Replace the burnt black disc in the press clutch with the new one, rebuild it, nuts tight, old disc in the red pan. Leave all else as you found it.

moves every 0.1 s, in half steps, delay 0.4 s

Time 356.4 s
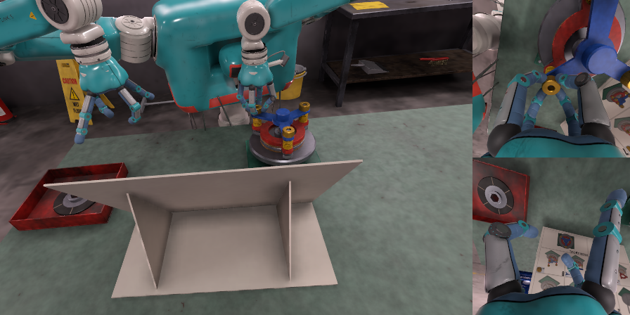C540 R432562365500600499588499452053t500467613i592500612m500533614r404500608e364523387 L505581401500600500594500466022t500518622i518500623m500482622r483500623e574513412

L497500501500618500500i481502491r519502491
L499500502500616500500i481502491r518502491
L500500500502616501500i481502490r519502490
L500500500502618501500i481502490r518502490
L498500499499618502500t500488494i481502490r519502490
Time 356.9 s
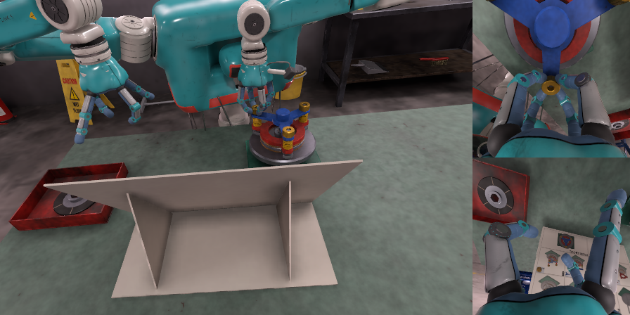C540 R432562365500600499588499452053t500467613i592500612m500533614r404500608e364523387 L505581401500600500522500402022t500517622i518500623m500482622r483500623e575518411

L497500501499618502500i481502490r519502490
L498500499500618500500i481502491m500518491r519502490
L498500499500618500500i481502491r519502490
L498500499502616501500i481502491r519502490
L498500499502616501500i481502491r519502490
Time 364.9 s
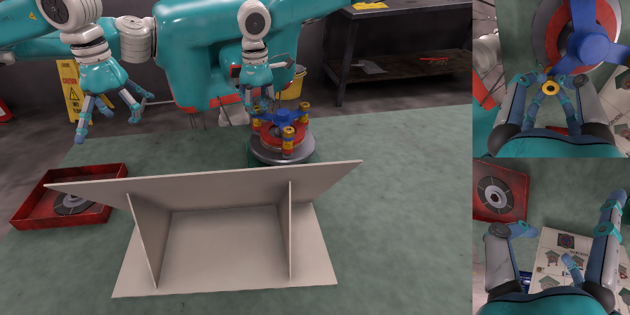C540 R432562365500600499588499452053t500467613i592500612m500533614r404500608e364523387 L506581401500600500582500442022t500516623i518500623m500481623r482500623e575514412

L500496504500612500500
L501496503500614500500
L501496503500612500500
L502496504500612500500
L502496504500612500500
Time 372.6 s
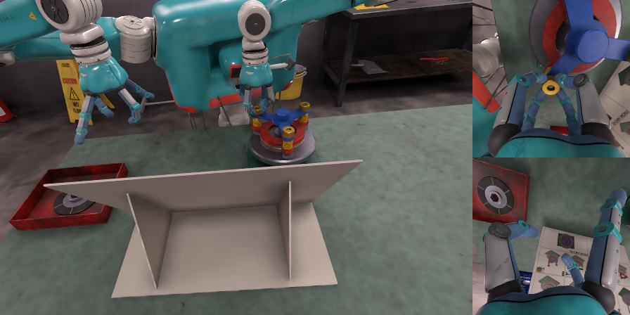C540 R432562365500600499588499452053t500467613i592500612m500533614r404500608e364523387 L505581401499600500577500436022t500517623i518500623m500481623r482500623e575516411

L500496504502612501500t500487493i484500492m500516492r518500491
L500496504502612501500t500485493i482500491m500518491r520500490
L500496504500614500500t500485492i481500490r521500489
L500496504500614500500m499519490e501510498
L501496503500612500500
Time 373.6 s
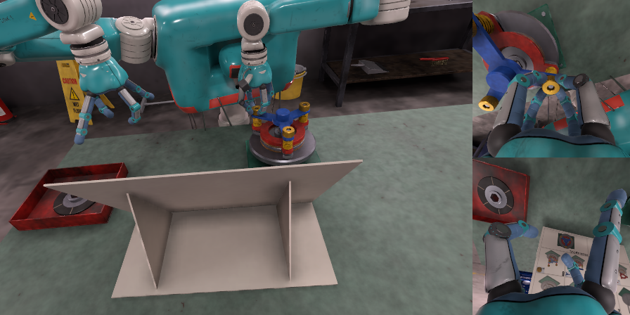C540 R432562365500600499588499452053t500467613i592500612m500533614r404500608e364523386 L505582401500600500406500465022t500517623i517500623m500482623r482500623e576526409

L502496501500612500500t500489495i487501494m499513494r514501494
L502496501500612500500i486501493m499514494r515501493
L502496501502612501500i486501493r516501493
L502496501502612501500t500487493i484501491m499516492r518501491
L500496500499612502500t500486492i482501490m499518490r520501490
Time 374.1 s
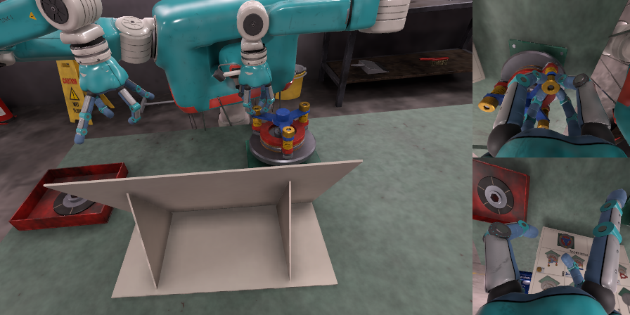C540 R432562365500600499588499452053t500467613i592500612m500533614r404500608e364523386 L505582401500600500424500565022t500517623i517500623m500481623r482500623e576530409

L500496500499612502500t500485492i481501489m499519490r520501489
L500496500500612500500i481501490m499519490r520501489
L499496502500612500500t500487494i484501492m499516492r517501491
L499496502500610500500t500486493i482501490m499518491r519501490
L499496502500592500500t500485492i481501490m499519490r520501489
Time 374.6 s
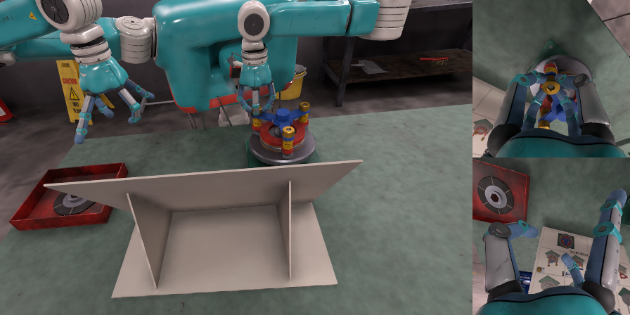C540 R432562365500600499588499452053t500467613i592500612m500533614r404500608e364523386 L505582401500600500519500598022t500517623i517500623m500482623r482500623e576533408

L499496502500568500500t500489495i487501494m499513494r515501493
L499496502500538500500i487501494m499513494r515501493
Li487501494m499513494r515501493
L499496502500502500500i487501493m499513494r515501493
hold
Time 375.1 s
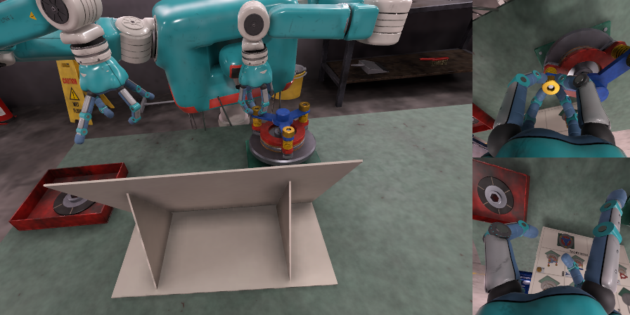C540 R432562365500600499588499452053t500467613i592500612m500533614r404500608e364523386 L506582401500600500591500542022t500517623i517500623m500482623r482500623e576536408

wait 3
L499494502i487501494m499513494r515501493
hold
hold
L499494502500494500500t500492496i490501495m499510495r511501495
L499494502500484500500t500497499i496500499m500504499r504500499
L499494502500466500500t500501500i501500500m500499500r499500500
L499494502500448500500t500502500i502500500m500498500r498500500
L499496502500422500500t500503499i503500499m500497499r497500499
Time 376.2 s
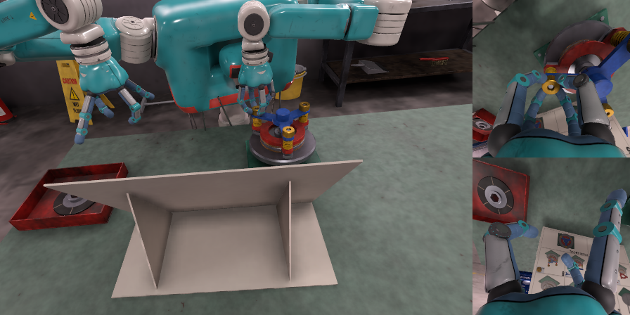C540 R432562365500600499588500452053t500467613i592500612m500533614r404500608e364523386 L506582401500600500595500532022t500517623i518500623m500481623r482500623e576536408

L499496502500398500500t500504499i504500499m500496499r496500499
L499498502500388500500t500506500i505500500m500495500r495500500
L499498502498386499500m500497501r496500500
L501498503499386497500t500502500e502480501
L501498503500386500500
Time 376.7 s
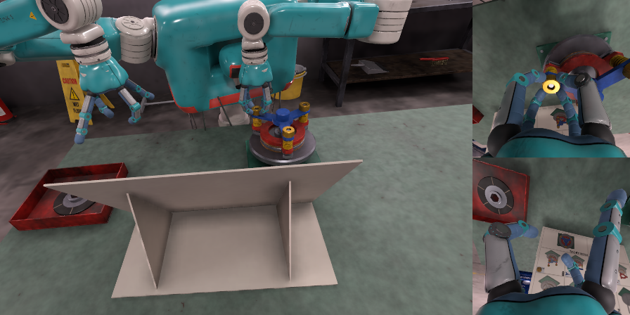C540 R432562365500600499588499452053t500467613i592500612m500533614r404500608e364523386 L505581401500600500574500567028t500520624i520500623m500479623r479500624e576535408

L499498502500386500500
L499498502500386500500
L500496500500386500500
L502498501500386500500
L502498501498386499500
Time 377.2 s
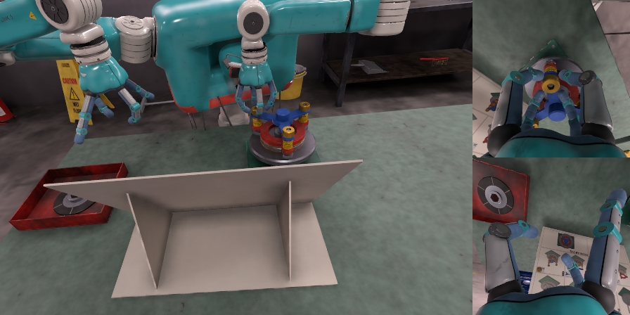C540 R432562365500600499588499452053t500467613i592500612m500533614r404500608e364523386 L505581401500600500476500597037t500525623i525500623m500475623r475500623e576531408

L499498502499386497500
L497496501500386500500
L499498502500386500500
L501498503501384498500
L499498502498384499500
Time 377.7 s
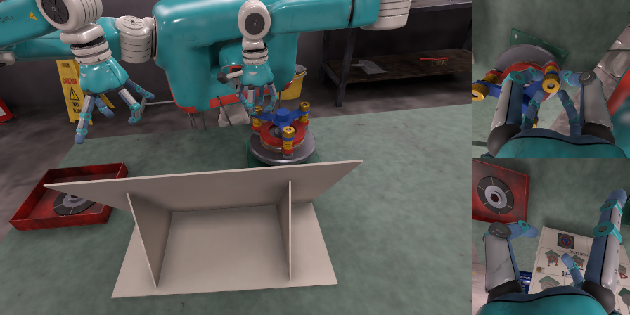C540 R432562365500600499588500452053t500467613i592500612m500533614r404500608e364523386 L506581401500600500403500525037t500525623i525500623m500475623r475500623e577528409

L499496502498386499500
L501498503500386500500
L500498500500386500500
L500498500501386498500
L499496502499386497500
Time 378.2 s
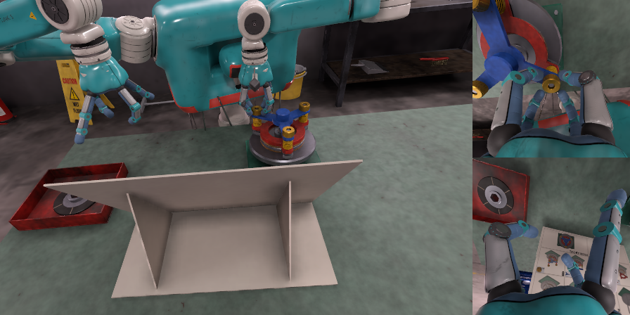C540 R432562365500600499588499452053t500467613i592500612m500533614r404500608e364523386 L505581401500600500433500426037t500525623i525500623m500475623r475500623e576524410

L499496502498386499500
L499498502500386500500
L502498501500390500500
L500498500498406499500
L499498502500428500500
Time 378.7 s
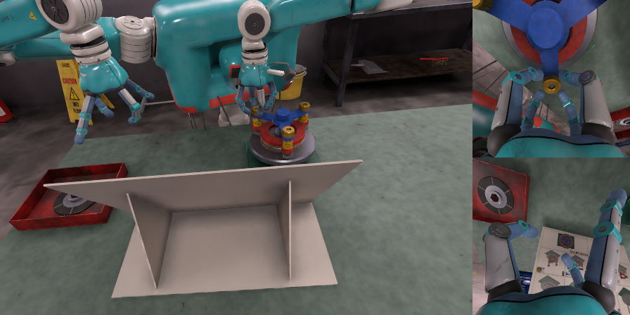C540 R432562365500600499588499452053t500467613i592500612m500533614r404500608e364523386 L505581401500600500533500405037t500525623i525500623m500475623r475500623e576519410

L499498502500460500500
hold
hold
hold
hold
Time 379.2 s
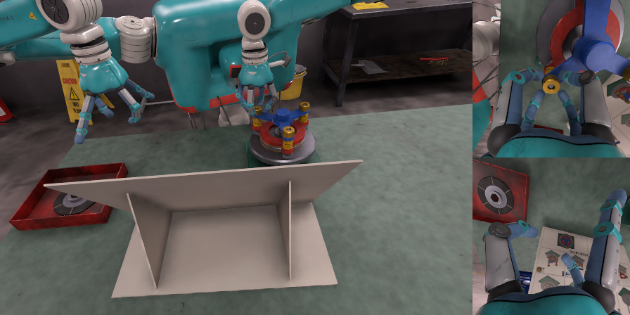C540 R432562365500600499588499452053t500467613i592500612m500533614r404500608e364523386 L505581401499600500595500469037t500525623i525500623m500475623r475500623e575514412

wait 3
L501498503500506500500t500495500i496500500m500506500r505500500
L501498503500512500500
L500498500500512500500t500495500i496500500m500506500r505500500
L499498502500508500500t500495500i496500500m500506500r505500500
L499498502500506500500t500495500i496500500m500501499r505500500
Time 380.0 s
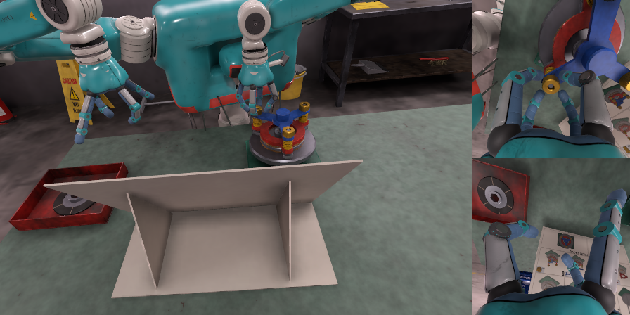C540 R432562365500600499588499452053t500467613i592500612m500533614r404500608e364523386 L505581401500600500597500474037t500525623i525500623m500475623r475500623e575514412

L499498502500504500500t500497500i496500500r506500500
L499498502500504500500t500500499i495500500r500500499
L499498502500510500500t500487493i483500491m500521490r519500490
L499498502500532500500t500475484i468500477m500537476r535500475
L499498502500560500500t500471480i463500469m500540469r540500468
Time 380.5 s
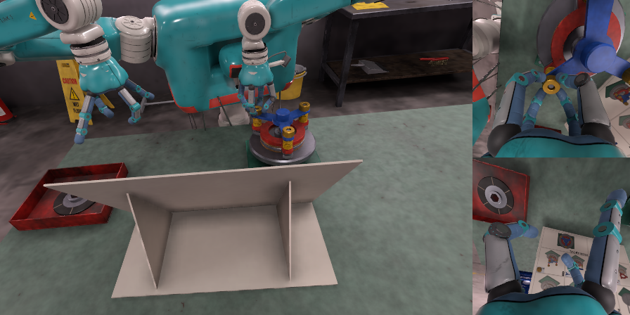C540 R432562365500600499588499452053t500467613i592500612m500533614r404500608e364523386 L505581401500600500594500465025t500518624i520500623m500480624r480500624e575514412

L499496502500586500500t500476485i469500478m500534477r534500476
L499496502500602500500r533500476
L499496502502610501500
L501496503502612501500e504514498
L501496503500612500500
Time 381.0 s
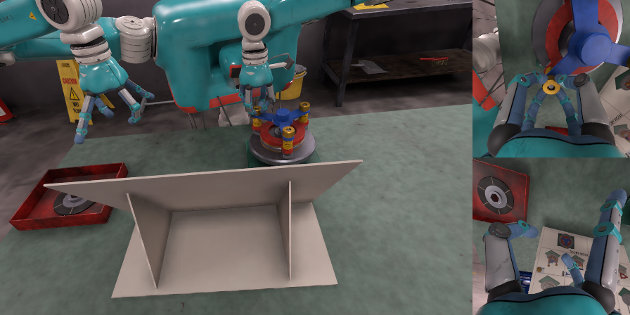C540 R432562365500600499588499452053t500467613i592500612m500533614r404500608e364523386 L505582401500600500582500443021t500516623i517500622m500482622r483500623e575516411

L500496504500612500500t500475484i468500476m500535475r535500474
L500496504500614500500t500472480i465500471m500538470r538500469
L501496503502614501500t500470477i462500466m500541465r540500464
L500496504502612501500t500469476i461500464m500542463r542500462
L500496504499612502500
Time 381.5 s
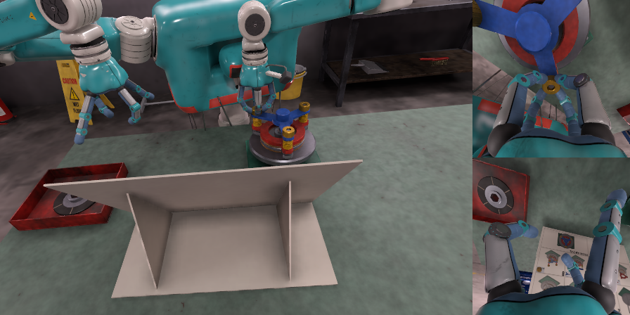C540 R432562365500600499588499452053t500467613i592500612m500533614r404500608e364523386 L505582401500600500495500400021t500516623i517500622m500482623r482500623e576521410

L501496503499614502500
L501496503500614500500
L502496504500614500500
L502496504500614500500
L501496503500614500500
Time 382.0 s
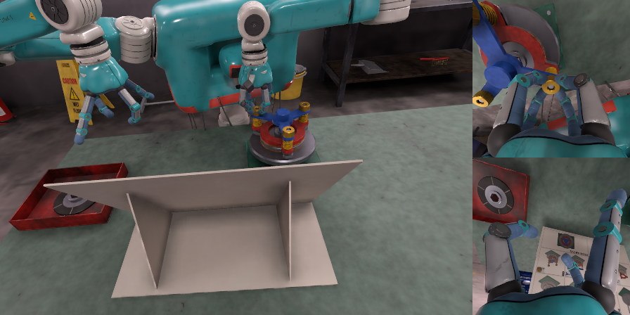C540 R432562365500600499588499452053t500467613i592500612m500533614r404500608e364523387 L505582401500600500411500455020t500516622i517500622m500483622r483500623e576526409

L501496503500610500500
L501496503500582500500
L504496500500556500500
L502496501500544500500
L502496501500540500500
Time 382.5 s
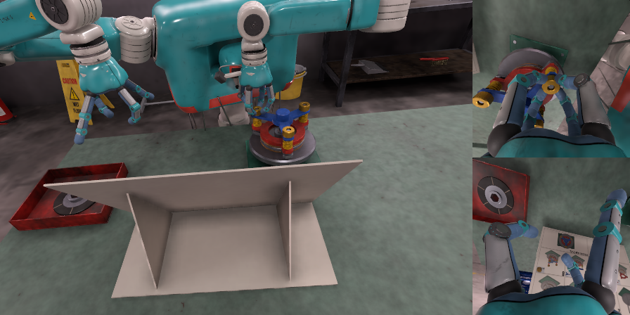C540 R432562365500600499588499452053t500467613i592500612m500533614r404500608e364523387 L505582401500600500417500556021t500516622i517500622m500482623r483500623e576530409

L502496501500540500500
L502496501500540500500
L502496501500542500500
L502496501500542500500
L502496501500542500500
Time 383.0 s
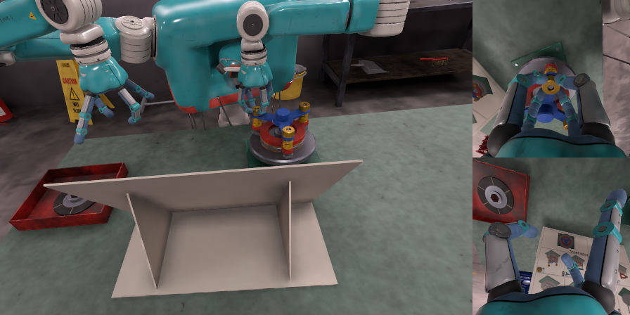C540 R432562365500600499588499452053t500467613i592500612m500533614r404500608e364523387 L505582401500600500458500591020t500515622i516500622m500482623r483500623e576532408

L502496501499542502500
L499498502500498500500
Lt500470477m499543461r541500461
hold
hold
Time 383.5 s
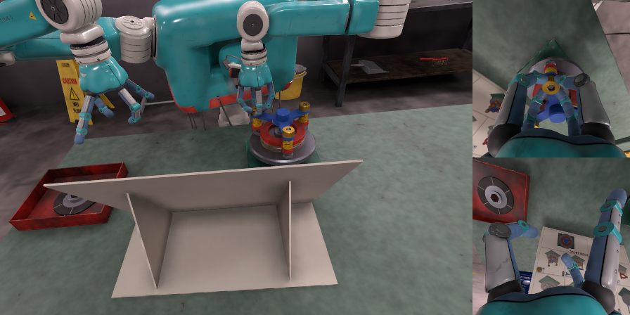C540 R432562365500600499588499452053t500467613i592500612m500533614r404500608e364523386 L505582401501600500491500600020t500515622i516500622m500482623r483500623e576533408

hold
L500498500500548500500
L500498500500592500500
L500498500500598500500
L500498500502582501500t500470478i462500465m499542462
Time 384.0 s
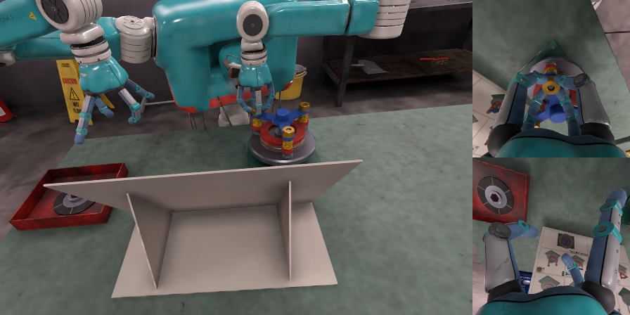C540 R432562365500600499588499452053t500467613i592500612m500533614r404500608e364523386 L505582401501600500489500599020t500515622i516500622m500482623r483500623e576533408

L500496500500550500500
L501496494499520502500t500473480i464499469m499544461
Li465499469m499545460
Li464499469m499545460r543499461
Lt500479487i470499478m499538473r535499474
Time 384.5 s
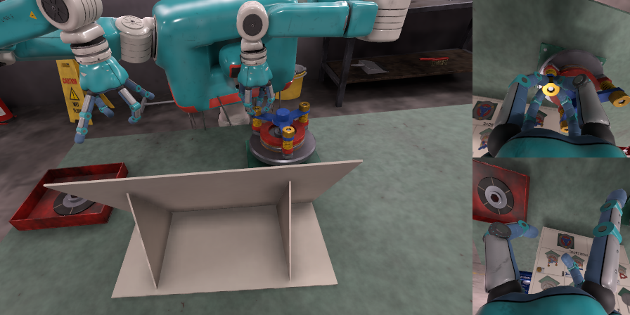C540 R432562365500600499588499452053t500467613i592500612m500533614r404500608e364523386 L505582402501600500553499585020t500513621i514500620m500480624r481500623e576534408

Lt500492496i488500494m499515493r514500493
L497494493t500501500i501500500m500499500r499500500
Lt500502500i501500500m500498500r498500500
Lt500502500i502500500m500497500r497500500
L499492497t500502499i502500500m500496500r497500500
L501482498t500513500i513500501m500490500r488500500
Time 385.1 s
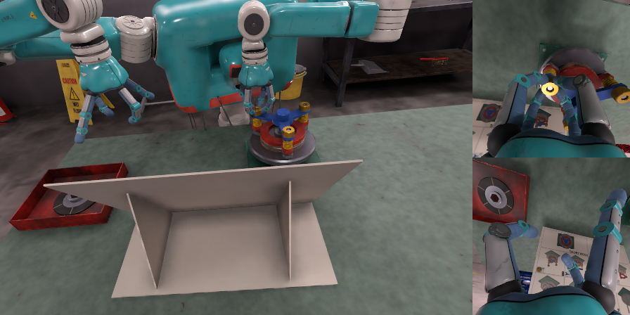C540 R432562365500600499588499452053t500467613i592500612m500533614r404500608e364523387 L506582402500600500556500583022t500514622i516500622m500479624r482500623e576534408

L502460501t500524499i525500500m500483499r481500500
L507440504t500528500i527500500m500479499r477500500
L535436512t500518500i519500500
L566446518t500508501i509500500
L589464523t500501501e584474543
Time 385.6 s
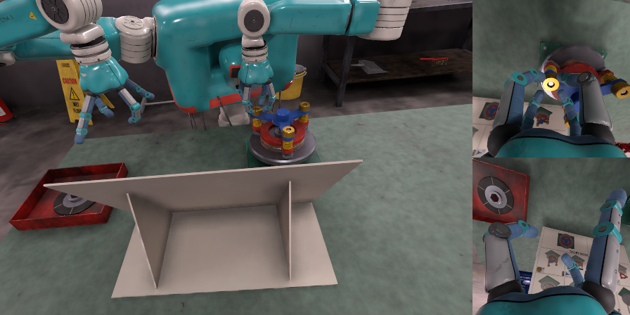C540 R432562365500600499588499452053t500467613i592500612m500533614r404500608e364523386 L506579401500600500557500582039t500525623i524500623m500472624r473500623e576533408

L597476525e590468556
L597482528e592480564
L597484532e587496569
L597484537e585500576
L591484538502500501500
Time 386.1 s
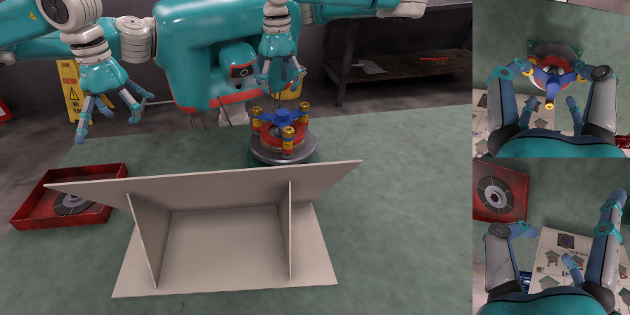C540 R432562365500600499588499452053t500467613i592500612m500533614r404500608e364523386 L521566405500600499557501582080t500547623i546500623m500454623r454500623e588525414

L576486536
L557488529
L529492517
hold
L500498500
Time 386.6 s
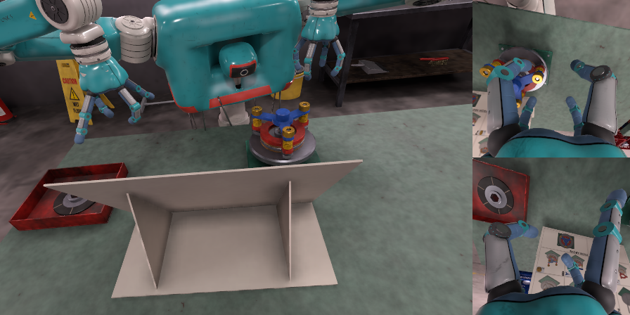C540 R432562365500600499588499452053t500467613i592500612m500533614r404500608e364523387 L547562414499600500557501582080t500546623i546500623m500454623r453500623e612523434

hold
hold
hold
hold
hold
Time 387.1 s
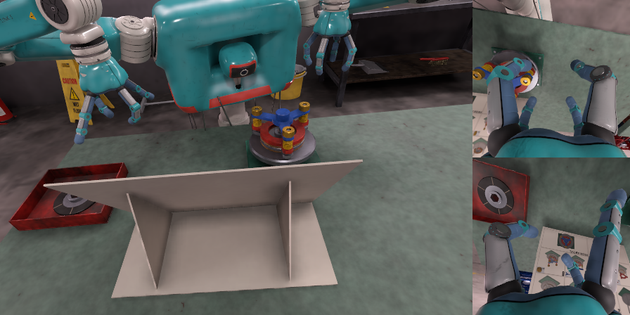C540 R432562365500600499588499452053t500467613i592500612m500533614r404500608e364523387 L553561417500600500557500582080t500546623i546500623m500454623r453500623e618523442

hold
hold
hold
hold
hold
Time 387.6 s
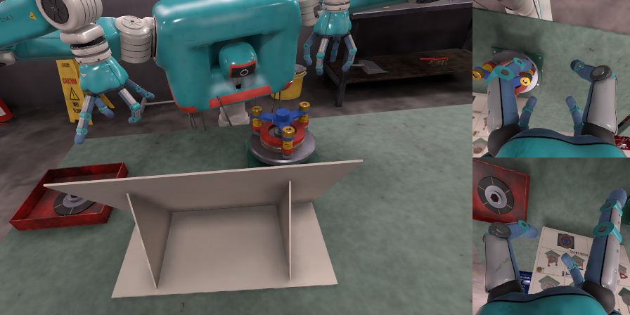C540 R432562365500600499588499452053t500467613i592500612m500533614r404500608e364523387 L553561417500600500557500582080t500546623i546500623m500454623r453500623e618523442

hold
hold
hold
hold
hold
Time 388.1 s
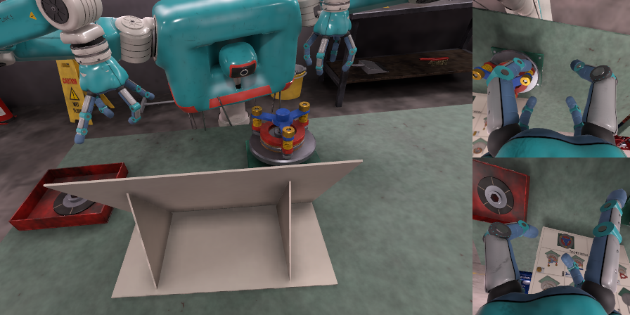C540 R432562365500600499588499452053t500467613i592500612m500533614r404500608e364523387 L553561417500600500557500582080t500546623i546500623m500454623r453500623e618523442

done
